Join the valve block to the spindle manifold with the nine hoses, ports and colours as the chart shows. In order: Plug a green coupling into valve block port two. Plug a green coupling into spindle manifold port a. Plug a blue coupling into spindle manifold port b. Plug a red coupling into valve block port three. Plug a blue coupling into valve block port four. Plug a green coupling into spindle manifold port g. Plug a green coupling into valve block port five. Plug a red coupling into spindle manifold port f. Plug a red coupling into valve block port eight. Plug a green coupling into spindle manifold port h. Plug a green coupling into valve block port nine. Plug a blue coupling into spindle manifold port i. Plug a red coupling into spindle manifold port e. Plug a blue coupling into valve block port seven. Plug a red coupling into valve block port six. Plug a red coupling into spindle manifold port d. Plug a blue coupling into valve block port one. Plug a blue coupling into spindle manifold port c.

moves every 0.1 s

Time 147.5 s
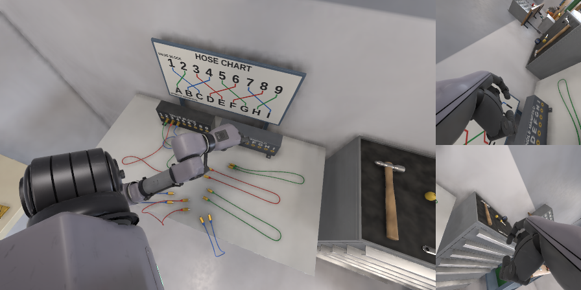C561 R594648199550586509567456560013t516527608i523566609m505544574r489540566l473537559e489644142 L520647336535586536414545477011t516472608i523434609m505457574r489460566l473462559e414644279 E562562

hold
E492500
E473500
E447500
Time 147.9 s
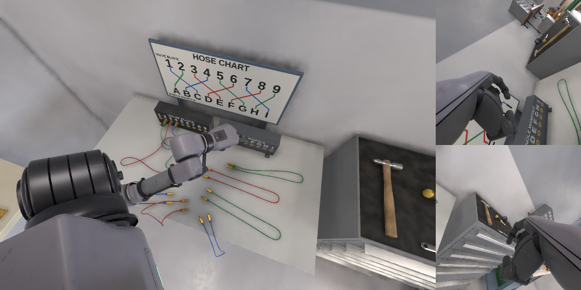C561 R595648201549586510566456561013t516527608i523566609m505544574r489540566l473537559e490644142 L518648336534586537414545476011t516472608i523434609m505457574r489460566l473462559e413644278 E560562

E419500
E391500
E368500
E347500
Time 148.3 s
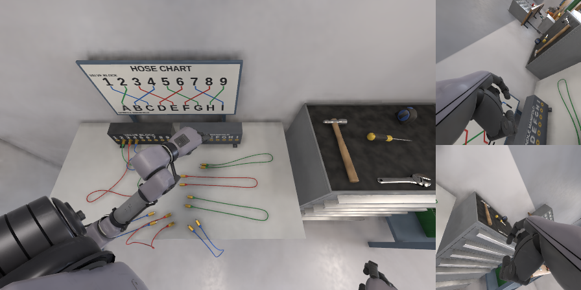C562 R601650228543586525542456579013t516527608i523566609m505544574r489540566l473537559e522647139 L485650331520586546427545448011t516472608i523434609m505457574r489460566l473462559e405647242 E538562

E332500
E323500
E320500
E324500
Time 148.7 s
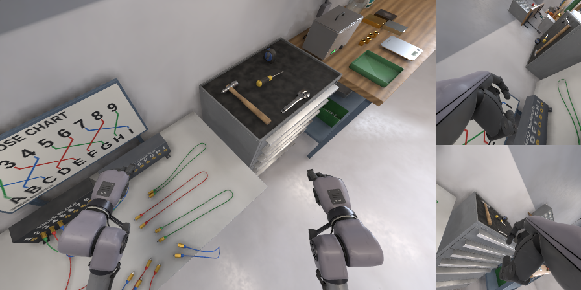C562 R586649297518586547483456588013t516527608i523566609m505544574r489540566l473537559e581646178 L430649302486586548476545414011t516472608i523434609m505457574r489460566l473462559e425646183 E502562

E332500
E347500
E368500
E392500
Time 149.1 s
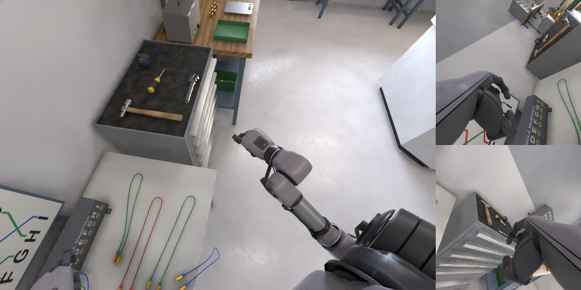C562 R519653329483586547430456556013t516527608i523566609m505544574r489540566l473537559e592650234 L396653233459586528537545418011t516472608i523434609m505457574r489460566l473462559e469649138 E458562

E420500
E450500
hold
hold
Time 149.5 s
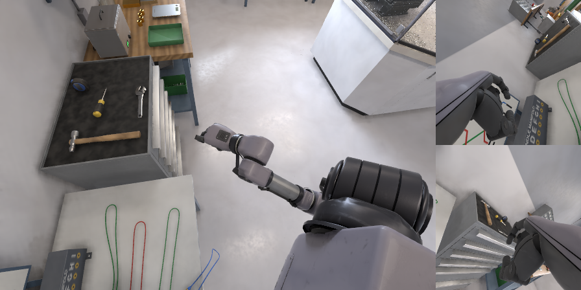C562 R491649333468586539416456530013t516527608i523566609m505544574r489540566l473537559e591646268 L407649203451586513562545435011t516472608i523434609m505457574r489460566l473462559e507646137 E443562

hold
hold
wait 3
B500500505
B500500514
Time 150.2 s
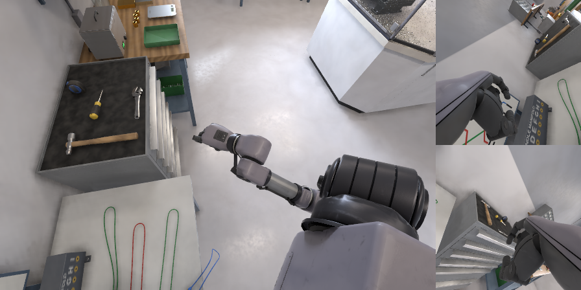C562 R489649333468586539415456528013t516527608i523566609m505544574r489540566l473537559e590646271 L407649201451586512563545437011t516472608i523434609m505457574r489460566l473462559e509646137 E442562

B500501527
B499502539
B498503551
B498504561
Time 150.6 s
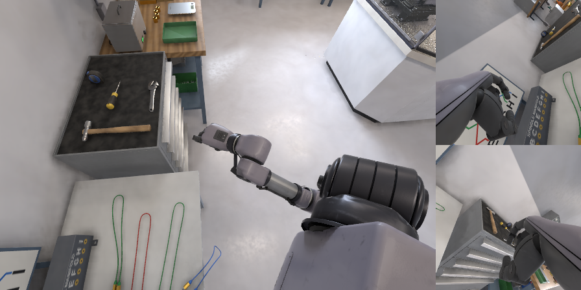C562 R491652333467586538415456527013t516527608i523566609m505544574r489540566l473537559e594649271 L412652199451586511564545438011t516472608i523434609m505457574r489460566l473462559e515648137 E442562

B498504568
B498505575
B498505580
B498505582
